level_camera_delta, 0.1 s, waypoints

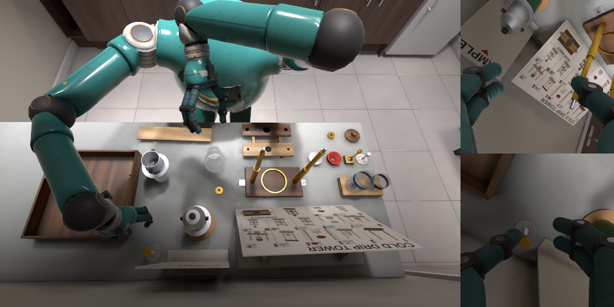R -259 671 70, 4 100 -1, 81 -3 58, 34, tips 0 -26 146, 12 25 147, -12 26 147. L -45 481 305, 15 70 -70, 71 42 57, 75, tips 0 46 146, 12 -46 147, -12 -46 147. Base. Camera 812, 2 91 41, 100 -2 0

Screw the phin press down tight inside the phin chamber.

R496505466498491499499t500500500i500499499m500500499 L479509509492524475501t500501500i500499500m500499500 B500501500
